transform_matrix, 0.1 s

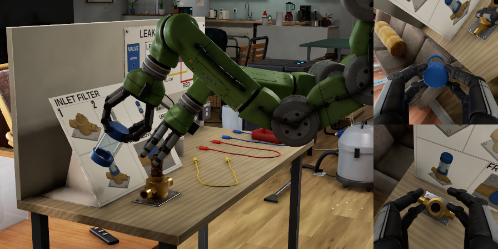R 611 161 119, 54 27 -80, 45 -89 0, 46, tips 18 -31 146, 18 31 147, -18 31 147, -18 -31 147. L 576 353 225, 50 16 -85, -69 -52 -51, 31, tips 18 24 146, 18 -23 146, -18 -23 146, -18 23 145. Base. Camera -163 1387 511, 47 -86 -21, -88 -48 0
right matrix: 0.711 0.453 0.538 0.611 0.363 -0.892 0.271 0.161 0.602 0.003 -0.798 0.119; gripper: 0.046; thumb: 0.018 -0.031 0.146; index: 0.018 0.031 0.147; middle: -0.018 0.031 0.147; ring: -0.018 -0.031 0.147
left matrix: 0.521 -0.689 0.503 0.576 -0.840 -0.517 0.161 0.353 0.149 -0.507 -0.849 0.225; gripper: 0.031; thumb: 0.018 0.024 0.146; index: 0.018 -0.023 0.146; middle: -0.018 -0.023 0.146; ring: -0.018 0.023 0.145
base: 0.000 0.000 0.000

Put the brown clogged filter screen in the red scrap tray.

right matrix: 0.711 0.453 0.538 0.610 0.362 -0.892 0.271 0.160 0.602 0.002 -0.798 0.119; thumb: 0.018 -0.031 0.147
left matrix: 0.521 -0.689 0.504 0.576 -0.841 -0.517 0.161 0.353 0.150 -0.507 -0.849 0.225; gripper: 0.016; thumb: 0.018 0.011 0.141; index: 0.021 -0.004 0.140; middle: -0.015 -0.004 0.140; ring: -0.015 0.005 0.139
